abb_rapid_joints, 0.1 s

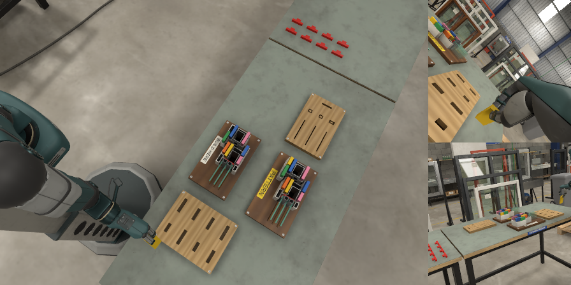R joints 94 49 145 -71 -9, 39 -414 1032, -12 -36 -93, 5 -93 35, 6, tips 15 35 125, 21 56 126, 4 56 126. Torso joints 862. Base. Camera 118 -583 1960, 29 16 -94, 54 -84 2
MoveAbsJ [94.2,48.7,144.5,-71.3,-8.8], vmax, fine, tool0;
g_MoveTo 5.7;
Set_thumb [15.5,35.2,124.5];
Set_index [21.1,56.2,125.7];
Set_middle [4.4,55.7,125.7];
Set_torso [861.5];
Set_base [0.0,0.0,0.0];

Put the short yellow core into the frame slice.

MoveAbsJ [93.9,48.7,144.5,-71.4,-8.7], vmax, fine, tool0;
g_MoveTo 0.0;
Set_thumb [16.5,49.8,119.6];
Set_index [20.2,47.5,121.7];
Set_middle [4.7,49.9,122.9];
Set_base [5.7,0.0,0.0];
